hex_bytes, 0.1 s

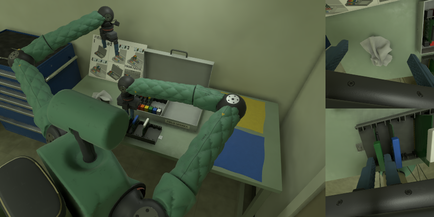R -154 870 877, 0 100 0, 94 0 -33, 18. L -298 675 1245, 0 100 0, 73 0 -69, 110. Base. Camera 1835, 2 68 73, 100 -3 0

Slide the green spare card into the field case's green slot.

7FE7FB81E800800800D64800800800800800800000800800800
